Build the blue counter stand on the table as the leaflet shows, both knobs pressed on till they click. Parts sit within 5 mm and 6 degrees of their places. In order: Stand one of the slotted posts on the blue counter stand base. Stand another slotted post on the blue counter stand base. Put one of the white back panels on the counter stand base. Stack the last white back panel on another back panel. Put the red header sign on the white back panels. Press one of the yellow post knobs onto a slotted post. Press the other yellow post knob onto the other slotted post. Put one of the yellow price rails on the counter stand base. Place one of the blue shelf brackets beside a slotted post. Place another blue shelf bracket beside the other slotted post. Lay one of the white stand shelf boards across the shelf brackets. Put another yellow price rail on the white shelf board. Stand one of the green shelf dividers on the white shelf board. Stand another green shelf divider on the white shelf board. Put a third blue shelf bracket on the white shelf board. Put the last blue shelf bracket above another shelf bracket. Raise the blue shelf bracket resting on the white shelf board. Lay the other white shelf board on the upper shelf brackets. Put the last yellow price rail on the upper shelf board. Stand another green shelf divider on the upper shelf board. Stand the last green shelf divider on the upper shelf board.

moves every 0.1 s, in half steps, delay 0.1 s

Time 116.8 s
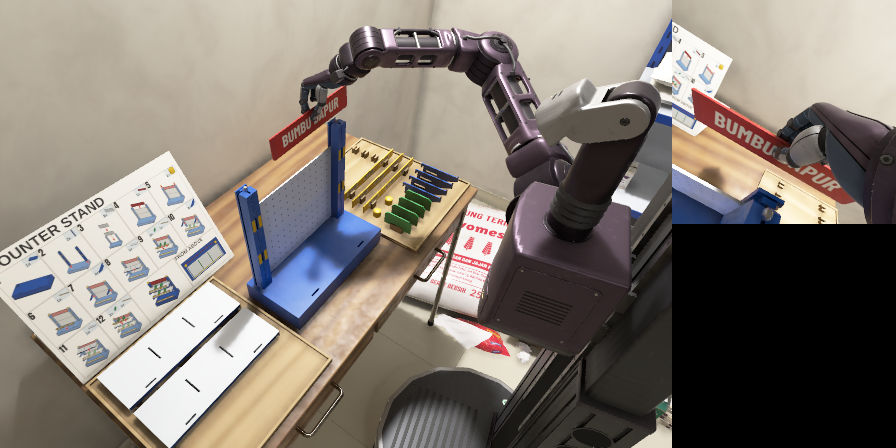C546 R488634467482597484420495559000t512533604i520546605m505545605r491535550l482534545e581603471

R479438405502498501500e467446461
R483446402502498501500e466450458
R483456402504498502500e466458458
R486466408e470464460
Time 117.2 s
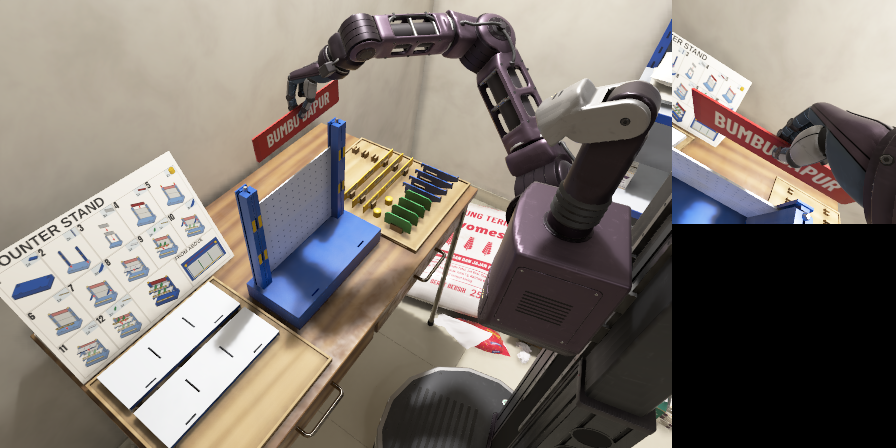C546 R483621448481597486419493559000t512533604i520546605m505545605r491535550l482534545e574591463

R491480428502498501500e476474470
R494492451
R497504477
R500512491
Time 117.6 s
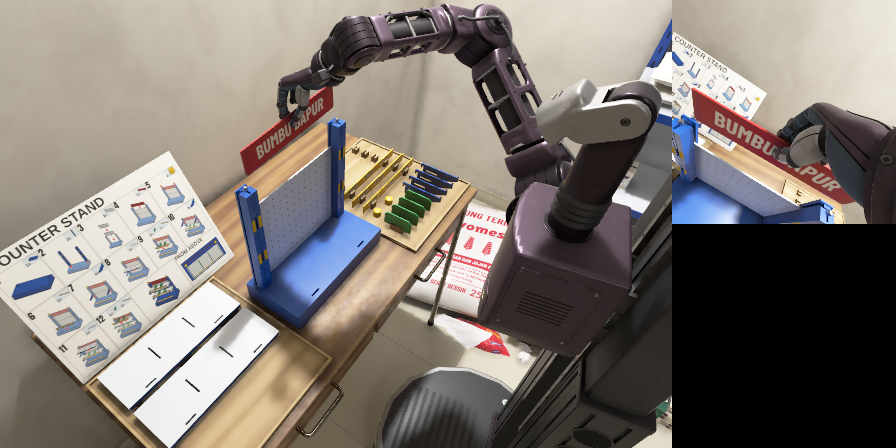C546 R481617433481597487419492558000t512533604i520546605m505545605r491535550l482534545e569586456

R501512498
R501508498
hold
Rt499506499
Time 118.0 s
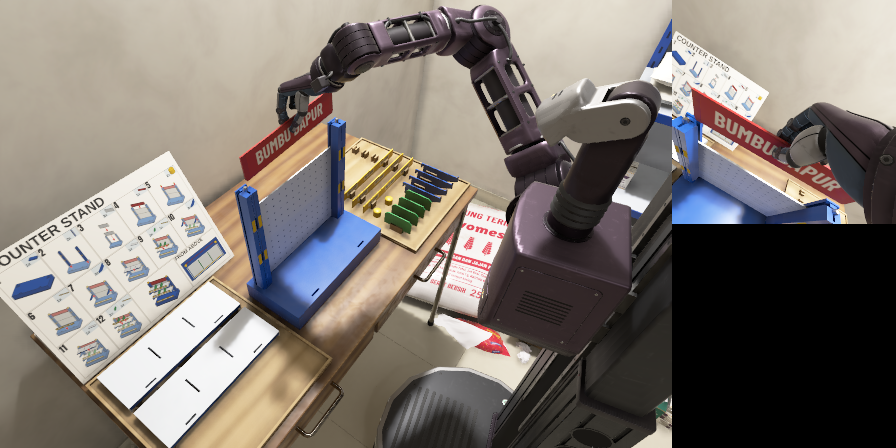C546 R481619433481597487419492558000t512533604i520546605m505545605r491535550l482534545e569586456

hold
hold
hold
R499504497
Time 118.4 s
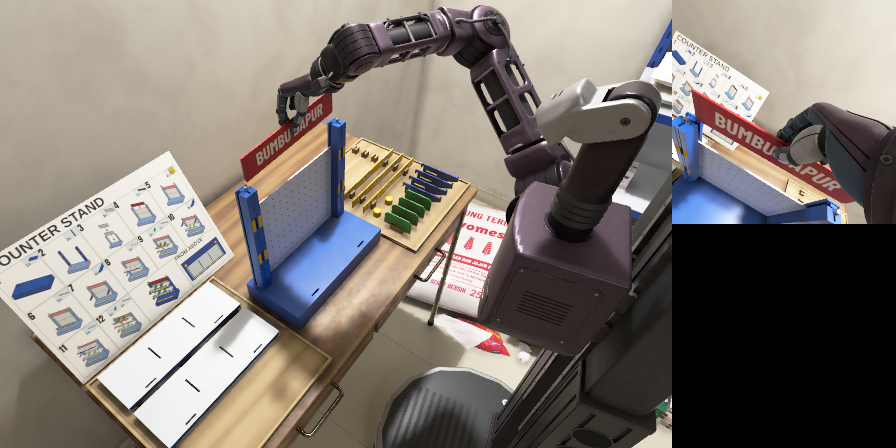C546 R481619433481597487419492558000t512533605i520546605m505545605r491535550l482534545e569586456

R499508497
R500510496
R500508496502500501500
R500510496
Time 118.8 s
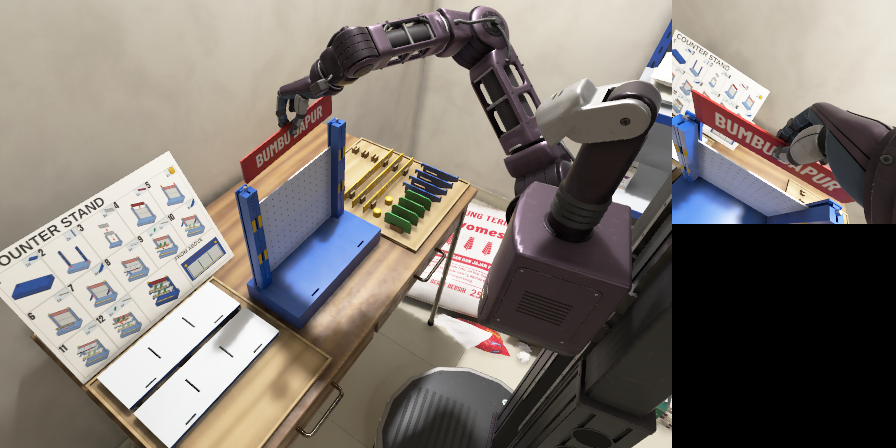C546 R481621433481597487419492558000t512533605i520546605m505545605r491535550l482534545e569587457

R500512496503500499500
R500514496
R499512497
R501508498
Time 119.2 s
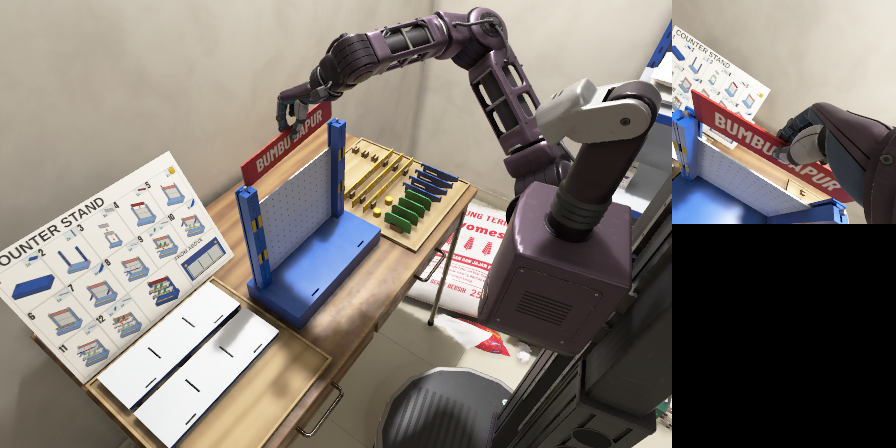C546 R481623432481598488419491558000t512533605i520546605m505545605r491535550l482534545e568588457

R502504496
hold
hold
hold
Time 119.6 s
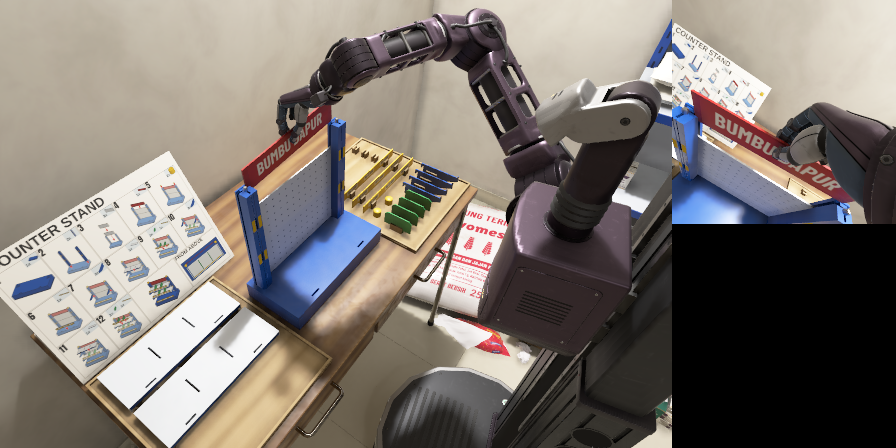C546 R481625432481598488419491558000t512533605i520546605m505545605r491535550l482534545e568588457

R501500498496500498500
R499502497493502497500
R500506500492502499500t501506498
R501508498493500501500
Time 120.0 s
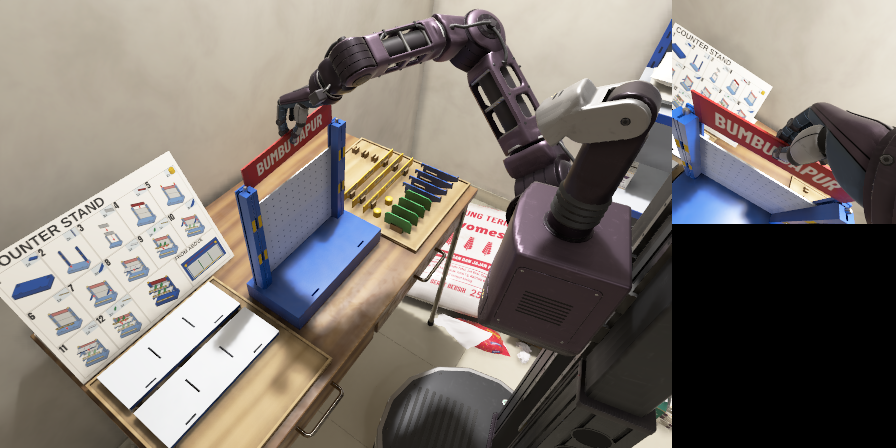C546 R480625432483597485419494558000t512533605i520546605m505545605r491535550l482534545e567589457

R503510499494500504500
R504510500494500504500
R504508502497500503500
R502504501497500503500
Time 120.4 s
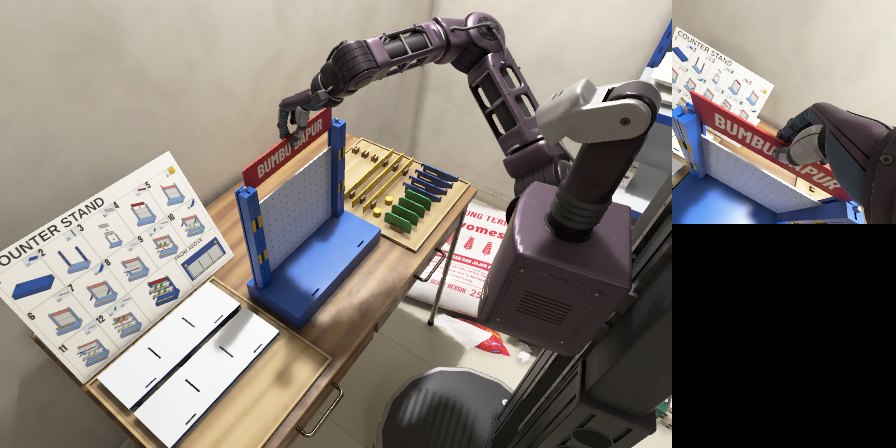C546 R481627433481596481419495558000t512533605i520546605m505545605r491535550l482534545e568590459

R501502498
hold
hold
R501516498
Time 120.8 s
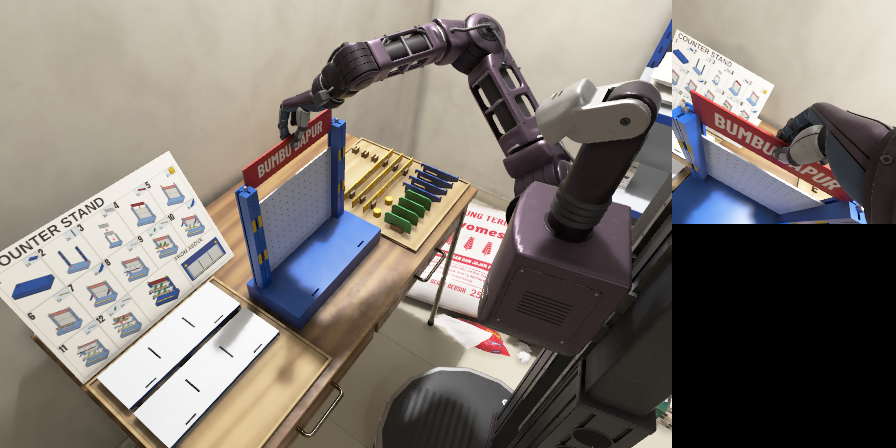C546 R481628433480596480419495559000t512533605i520546605m505545605r491535550l482534545e569591460

R501532498498500499500e498508504
R501542498
R501538498498502499500
R501530498499500497500
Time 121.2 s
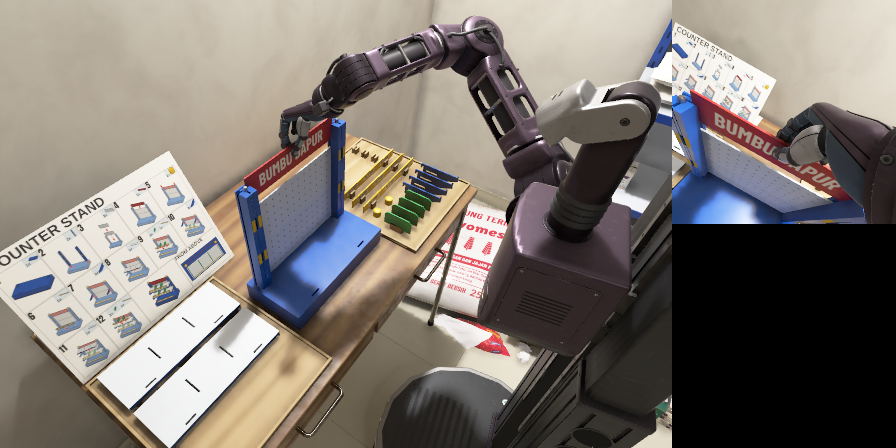C546 R481634433480596479419496559000t512533605i520546605m505545605r491535550l482534545e569593461

R501520498499500497500
R501514498
R501508498
hold
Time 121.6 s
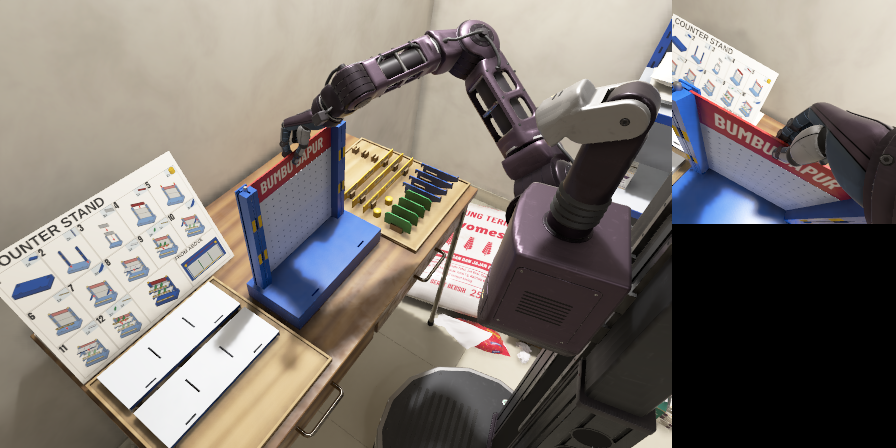C546 R481639433481596478419498559000t512533605i520546605m505545605r491535550l482534545e568595462

hold
Rt500503499i500499500m500498500
R499498497t499500500i500499500m500499500
Rt500498500i500502500m500502500
Rt500496500i500504500m500504500
R502498496t501492499i500508499m500508499r500500501l500500501
Rt501494500i500505500m500506500r500500502l500500502
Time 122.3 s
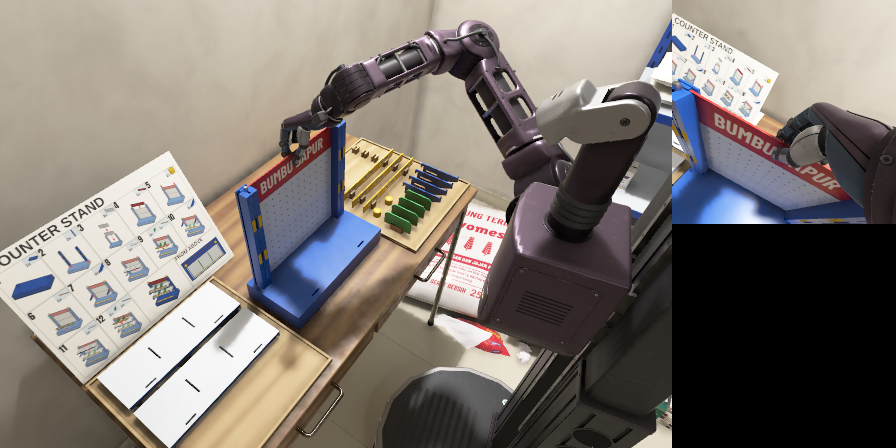C546 R481639433481596478419498559003t512531605i520547605m505547606r491535550l482534545e568595462

Rl500500503
Rt500499500r500500502
hold
R501496498t500492500i500509500m500509500r500500502l500500501
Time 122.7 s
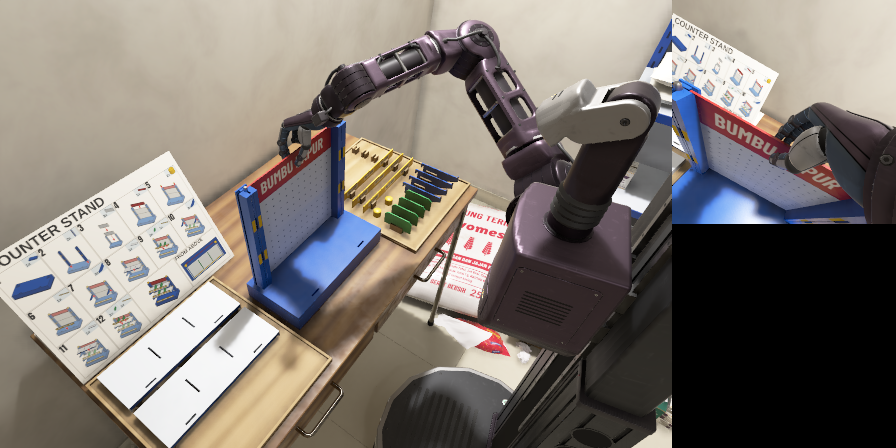C546 R481638433481596478419498559014t513525605i520553605m505553606r491535552l482534548e568595462

R501492498l500500501
R501482498r500500502
R502468496
R508454501500498500500
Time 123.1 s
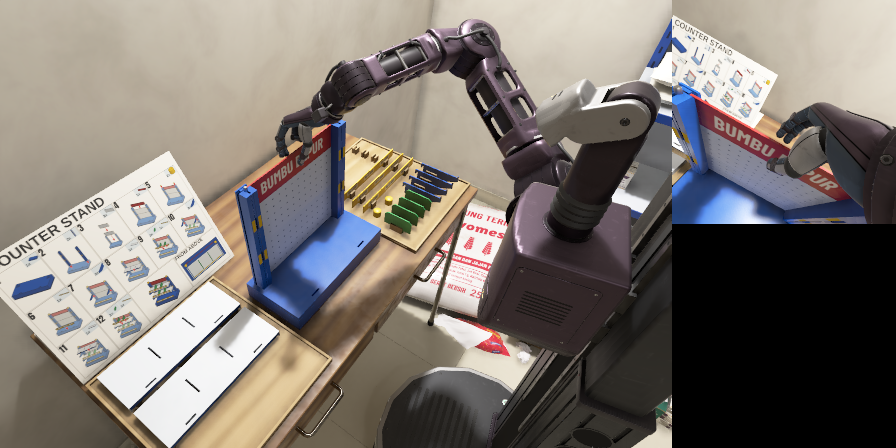C546 R481636433481596478419498559030t512518605i520561605m505562606r491535554l481534549e568595462

R520446509502492501500r500499501
R542444523504484502500e552492517
R566446539506474501500
R586454548507468499500
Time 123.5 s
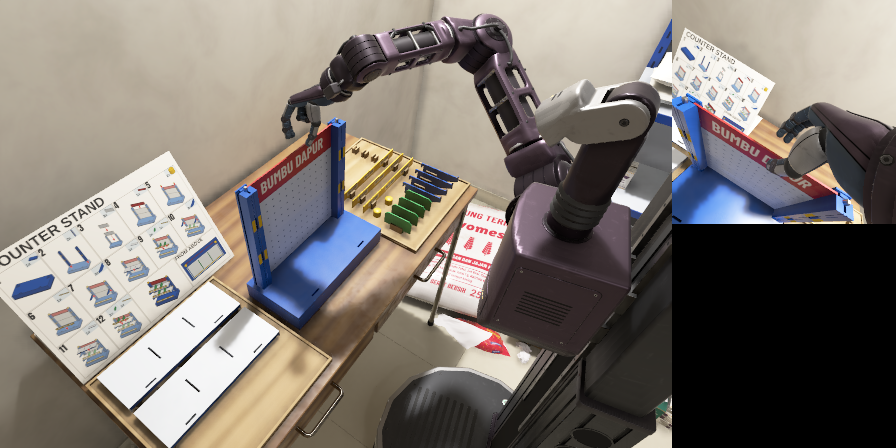C546 R487626437482596478415496553031t512517605i520561605m505562606r491534555l481534549e574592463

R595468552509462500500
R594486549509460500500
R589506547510460498500
R581526543510460498500
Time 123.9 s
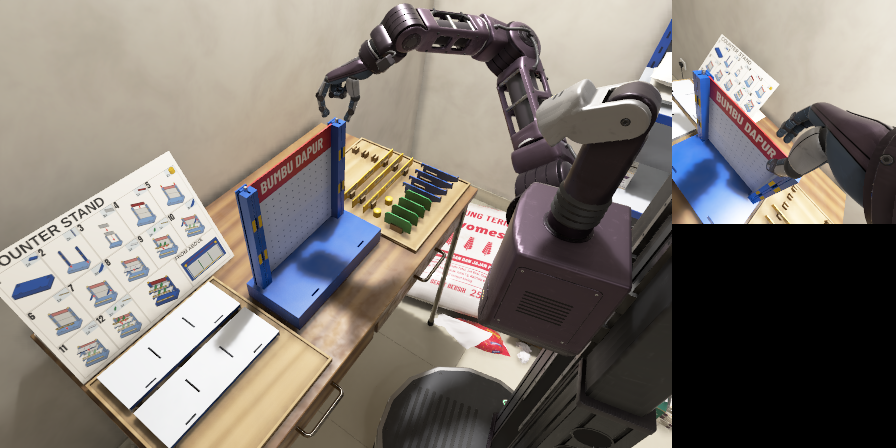C546 R506620448488597480404494529031t512517605i520561605m505562606r491534555l481534549e592599471

R575544538510460498500
R568560535510460498500
R559572531509462500500
R549586528509460500500
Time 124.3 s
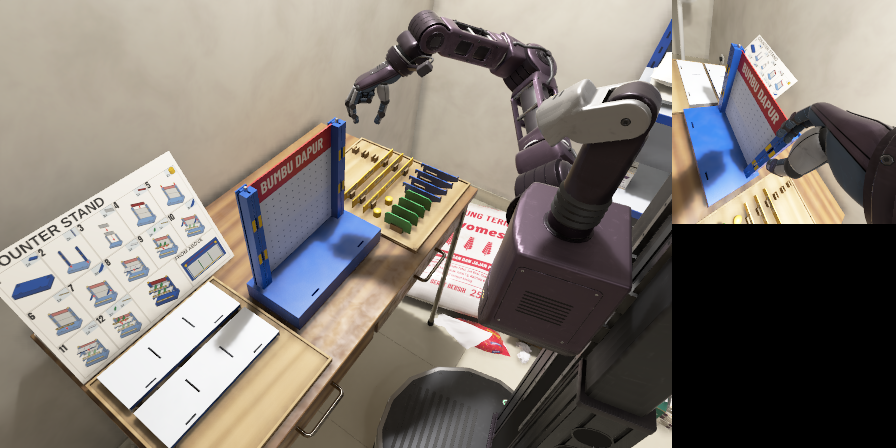C546 R521630456493598484400493501031t512517605i520561605m505562606r491534555l481534549e606612476

R541596525509460500500
R531604523509460500500
R525608518509460500500
R519610517509462500500
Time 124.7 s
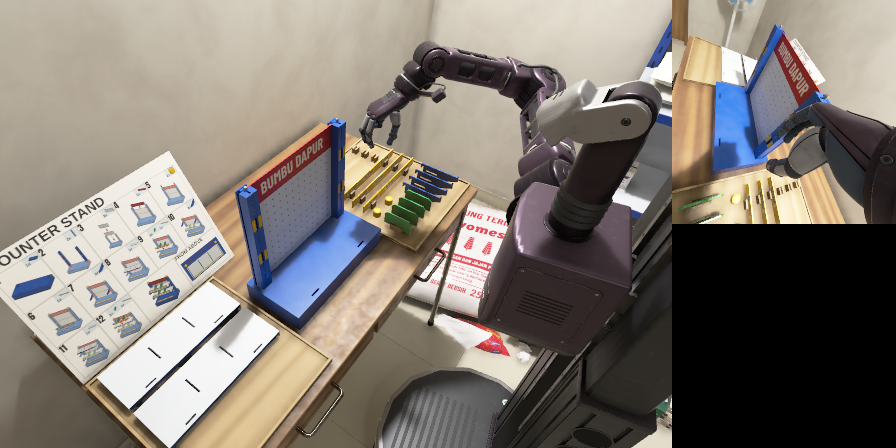C546 R529650461497599488404494473031t512517605i520561605m505562606r491534555l481534549e615624477

R514612517509462500500
R510614518509460500500e493510501
R506614516509460500500e481504503
R503612517509462500500
